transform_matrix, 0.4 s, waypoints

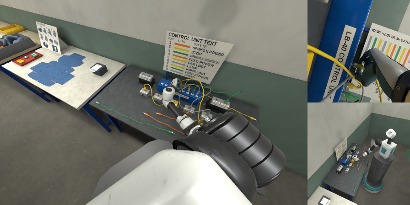R 433 -567 110, -22 -90 -37, 96 -26 7, 2, tips 15 35 105, 18 58 108, 6 46 62, -10 43 55, -22 42 50. Base. Head -33 55. Camera 52 -44 730, 48 -31 -82, -54 -84 0
matrix: 0.159 0.962 -0.220 0.433 0.343 -0.263 -0.902 -0.567 -0.926 0.068 -0.372 0.110; gripper: 0.002; thumb: 0.015 0.035 0.105; index: 0.018 0.058 0.108; middle: 0.006 0.046 0.062; ring: -0.010 0.043 0.055; little: -0.022 0.042 0.050
base: 0.000 0.000 0.000
head: -0.576 0.959

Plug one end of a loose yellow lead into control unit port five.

matrix: 0.195 0.959 -0.205 0.432 0.329 -0.261 -0.907 -0.566 -0.924 0.110 -0.367 0.096; gripper: 0.000; thumb: 0.021 0.058 0.090; index: 0.023 0.035 0.091; middle: 0.007 0.046 0.062; little: -0.021 0.042 0.051
base: 0.001 0.000 0.000
head: -0.579 0.959
